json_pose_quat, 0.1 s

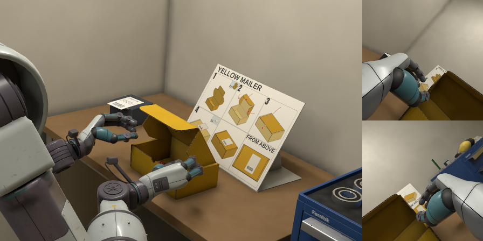R 708 -28 126, 88 47 -11, 47 -82 33, 19, tips 22 38 154, 30 79 154, 6 77 155. L 721 236 122, 86 -51 -10, -51 -80 -33, 25, tips 23 -37 153, 30 -86 154, 6 -80 154. Base. Camera -324 -1127 873, 63 68 -38, 75 -65 7
{"right": {"position": [0.708, -0.028, 0.126], "rotation": [0.048, -0.682, -0.300, -0.666], "gripper": 0.019, "thumb": [0.022, 0.038, 0.154], "index": [0.030, 0.079, 0.154], "middle": [0.006, 0.077, 0.155]}, "left": {"position": [0.721, 0.236, 0.122], "rotation": [0.067, 0.672, -0.311, 0.669], "gripper": 0.025, "thumb": [0.023, -0.037, 0.153], "index": [0.030, -0.086, 0.154], "middle": [0.006, -0.080, 0.154]}, "base": [0.000, 0.000, 0.000]}

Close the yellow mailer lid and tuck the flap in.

{"right": {"position": [0.698, -0.064, 0.152], "rotation": [0.046, -0.686, -0.316, -0.654], "gripper": 0.027, "thumb": [0.022, 0.033, 0.154], "index": [0.030, 0.083, 0.154], "middle": [0.006, 0.083, 0.155]}, "left": {"position": [0.714, 0.273, 0.145], "rotation": [0.059, 0.679, -0.321, 0.658], "gripper": 0.048, "thumb": [0.021, -0.023, 0.154], "index": [0.030, -0.096, 0.155], "middle": [0.006, -0.093, 0.155]}}
